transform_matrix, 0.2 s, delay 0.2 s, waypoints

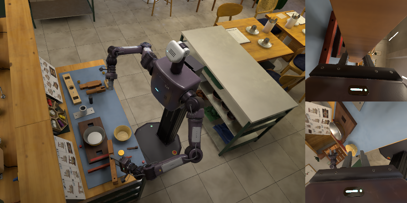R 313 -350 210, 41 58 -70, -64 -35 -68, 25. L 588 109 141, 35 -90 -25, 1 -27 96, 40. Base. Camera 867 583 1490, -46 -41 -79, -77 62 13
right matrix: 0.643 -0.644 0.415 0.313 -0.731 -0.354 0.584 -0.350 -0.229 -0.678 -0.698 0.210; gripper: 0.025
left matrix: 0.937 0.009 0.349 0.588 0.338 -0.266 -0.903 0.109 0.085 0.964 -0.253 0.141; gripper: 0.040
base: 0.000 0.000 0.000

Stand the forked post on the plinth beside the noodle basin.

right matrix: 0.643 -0.644 0.415 0.312 -0.730 -0.354 0.584 -0.350 -0.229 -0.679 -0.698 0.210
left matrix: 0.778 -0.625 0.067 0.589 -0.185 -0.329 -0.926 0.094 0.601 0.708 -0.372 0.171; gripper: 0.030
base: 0.000 -0.001 0.000
